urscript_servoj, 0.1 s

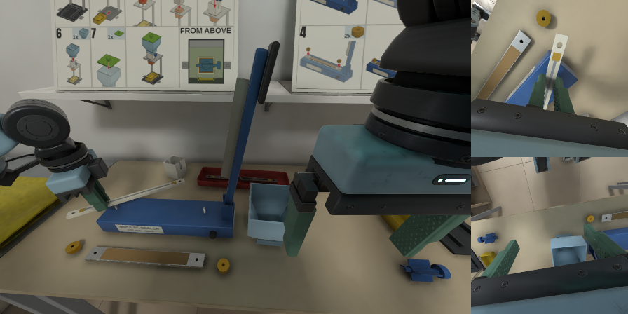R joints 156 35 -75 122 -53 102 -86, 345 -119 988, 0 0 -100, 0 100 0, 110. L joints 140 61 -92 105 99 -95 -20, 519 330 847, 3 -3 -100, 90 43 2, 15. Torso joints 233. Base. Camera 255 0 1152, 84 0 -54, 0 -100 0
servoj([2.7274, 0.6056, -1.3177, 2.1301, -0.9193, 1.7738, -1.4937]) # right
rq_move(0) # right
servoj([2.4501, 1.0655, -1.6039, 1.8410, 1.7194, -1.6615, -0.3408]) # left
rq_move(220) # left
set_torso([0.233])
set_base([0.000, 0.000, 0.0000])

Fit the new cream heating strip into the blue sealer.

servoj([2.7284, 0.6054, -1.3170, 2.1295, -0.9185, 1.7742, -1.4937]) # right
servoj([2.4450, 0.9785, -1.5986, 1.8617, 1.7339, -1.6634, -0.5651]) # left
rq_move(255) # left
set_base([0.000, 0.000, -0.0001])
